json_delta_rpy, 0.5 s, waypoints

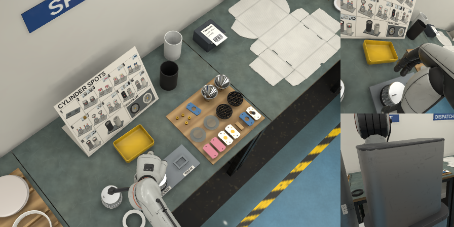R 471 -179 139, -1 0 -100, 58 -81 -1, 93, tips 22 9 177, 34 123 178, 9 123 178, -14 57 94, -30 56 84. Base. Camera 156 124 1566, 27 -36 -89, -75 -66 4

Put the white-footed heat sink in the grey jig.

{"arm": {"position": {"x": 49.3, "y": 86.9, "z": -1.5}, "rotation": {"roll": -0.1, "pitch": -0.6, "yaw": 33.3}, "thumb": {"thumb_x": 0.1, "thumb_y": -0.5, "thumb_z": 0.0}, "index": {"index_x": 0.0, "index_y": 1.0, "index_z": -0.1}, "middle": {"middle_x": 0.0, "middle_y": 0.9, "middle_z": 0.0}, "ring": {"ring_x": -0.1, "ring_y": 0.1, "ring_z": 0.2}, "little": {"little_x": 0.5, "little_y": 0.0, "little_z": 0.0}}, "base": {"forward": -0.1, "left": 0.0, "turn_left": 0.0}}
